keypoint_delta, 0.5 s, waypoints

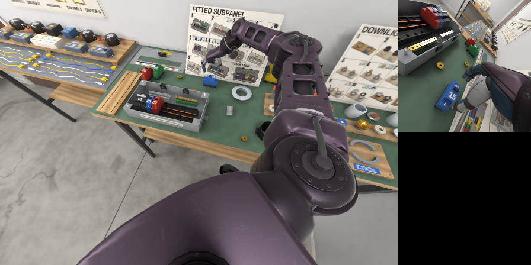R 62 437 579, 0 100 0, -96 0 26, 58, tips 13 4 105, 20 75 106, 6 74 106, -8 34 55, -18 33 50. Base. Camera 1380, 0 88 47, 100 0 0

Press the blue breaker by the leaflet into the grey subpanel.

R500516500496500501504500498t500499500i500500500m500500500r500500500l501500499
